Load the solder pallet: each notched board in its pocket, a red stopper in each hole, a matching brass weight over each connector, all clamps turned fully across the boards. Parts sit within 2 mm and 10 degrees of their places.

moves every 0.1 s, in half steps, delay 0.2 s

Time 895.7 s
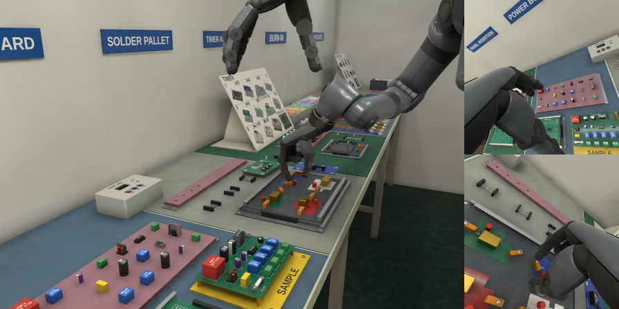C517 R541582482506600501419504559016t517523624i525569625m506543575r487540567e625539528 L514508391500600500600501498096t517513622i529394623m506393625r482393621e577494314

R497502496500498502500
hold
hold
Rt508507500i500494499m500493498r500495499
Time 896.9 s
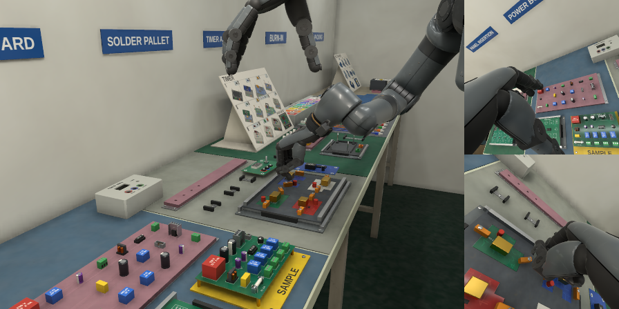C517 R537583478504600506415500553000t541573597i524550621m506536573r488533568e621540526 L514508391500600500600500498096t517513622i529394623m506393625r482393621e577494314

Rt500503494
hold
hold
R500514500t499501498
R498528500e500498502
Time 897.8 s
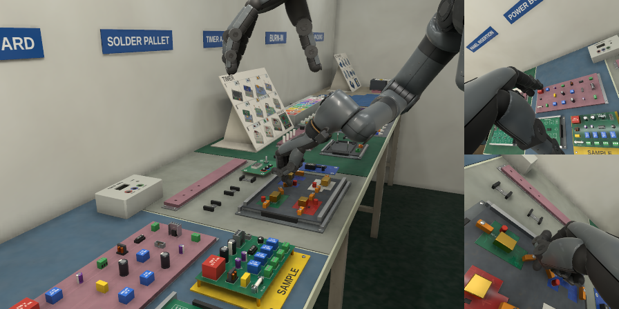C517 R537588478504600506415500553000t542582585i524549621m506536573r488533568e621540526 L514508391500600500600500498096t517513622i529394623m506393625r482393621e577494314

R492506500
R489502498
R489500496
R489500494
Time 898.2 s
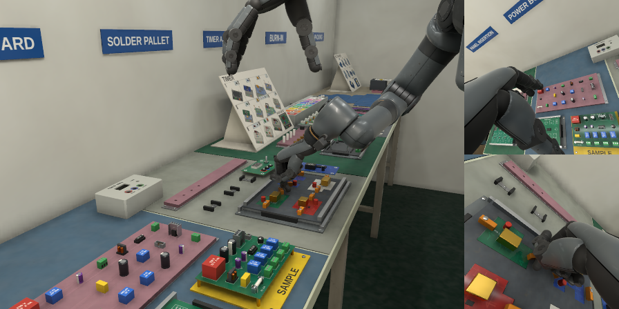C517 R536591478504600506415500553000t542582585i524549621m506536573r488533568e621541525 L514508391500600500600500498096t517513622i529394623m506393625r482393621e577494314

R489500494i500503501
R487502494i500507503
R485504497t501500500i501510504
R485504499i501513506
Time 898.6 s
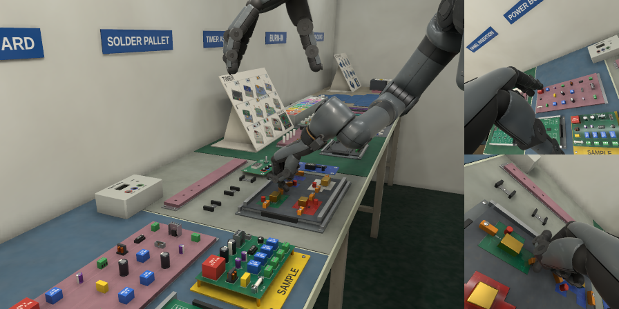C517 R534591477504600506415500553000t542582585i523545619m506536573r488533568e619542524 L514508391499600500600501498096t517513622i529394623m506393625r482393621e577494314

R490504500i501515506
hold
R493506504t499500500
hold
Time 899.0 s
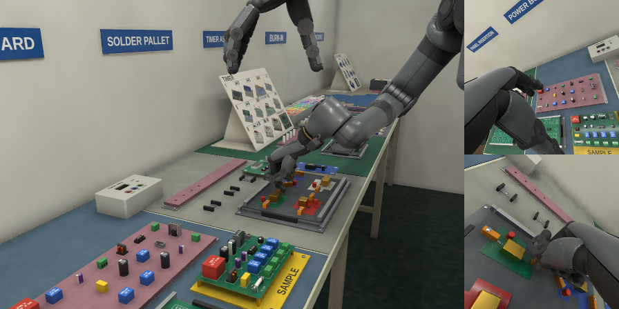C517 R532591476503600506415500553000t543582585i523545619m506536573r488533568e617542523 L514508391499600500600501498096t517513622i529394623m506393625r482393621e577494314

hold
R504504499
R516504499
R522506518i501515505
R526506538i501510503
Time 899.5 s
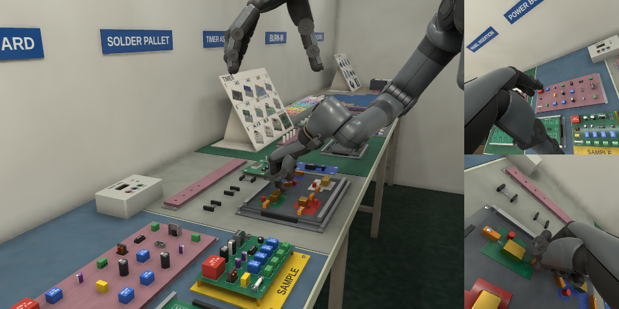C517 R532591476503600506415500553000t542582585i524548620m506536573r488533568e617542523 L514508391499600500600501498096t517513622i529394623m506393625r482393621e578494314

R524504548i500506502e531476535
R518504547i500500501
R511502535i499493498
R506500521i499490496
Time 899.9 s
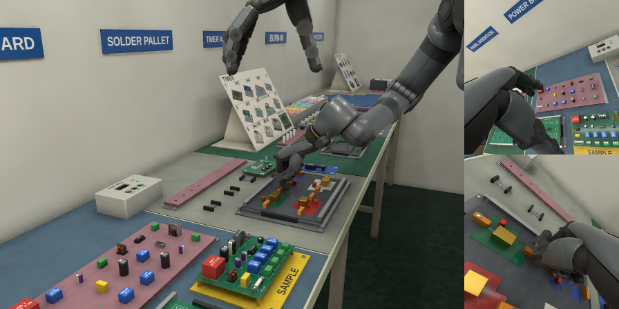C517 R538591481503600506415500553000t542582585i524557624m506536573r488533568e623539528 L514508391500600501600500498096t517513622i529394623m506393625r482393621e578494314

R503500516i499491495
R503502516i499494496
R503502514i500498498
R501502514i500504501
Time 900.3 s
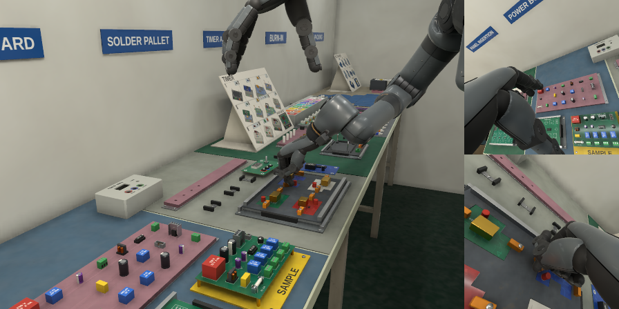C517 R539591487504600506415500553000t542581586i523546619m506536573r488533568e627536531 L514508391500600501600500498096t517513622i529394623m506393625r482393621e577494314

R494502513i501511505
R492502512i501514507
R492502510
Ri501515506
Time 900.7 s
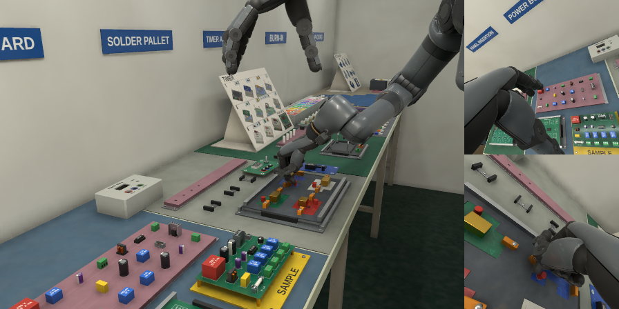C517 R539591489504600506415500553000t542581586i523542616m506536573r488533568e628535532 L514508391500600500600500498096t517513622i529394623m506393625r482393621e577494314

Ri501515506
hold
hold
R504502497
R511498492
